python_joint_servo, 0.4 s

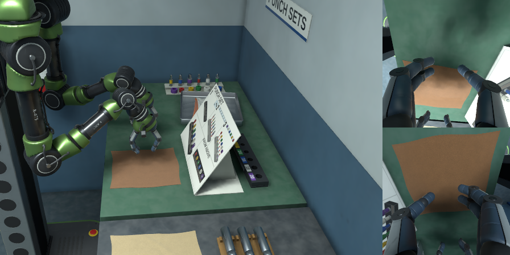R joints -28 -7 127 -18 -84 -155, 424 -80 923, 0 0 -100, -100 1 0, 44, tips 0 -31 146, 12 31 147, -12 30 147. L joints -23 -9 129 -17 -83 -157, 424 108 923, 0 0 -100, 100 6 0, 45, tips 0 31 146, 12 -31 147, -12 -31 147. Torso joints 644. Base. Camera 382 -1345 1798, 15 84 -52, 99 -15 4
right.servo_j([-0.489, -0.121, 2.213, -0.316, -1.461, -2.714])
right.gripper.move(0.044)
right.move_thumb(0.000, -0.031, 0.146)
right.move_index(0.012, 0.031, 0.147)
right.move_middle(-0.012, 0.030, 0.147)
left.servo_j([-0.400, -0.155, 2.243, -0.297, -1.447, -2.739])
left.gripper.move(0.045)
left.move_thumb(0.000, 0.031, 0.146)
left.move_index(0.012, -0.031, 0.147)
left.move_middle(-0.012, -0.031, 0.147)
torso.move(0.644)
base.move(0.000, 0.000, 0.000)

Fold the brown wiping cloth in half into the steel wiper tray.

right.servo_j([-0.496, -0.117, 2.209, -0.322, -1.464, -2.710])
left.servo_j([-0.392, -0.157, 2.244, -0.292, -1.444, -2.745])
base.move(-0.005, -0.043, 0.006)
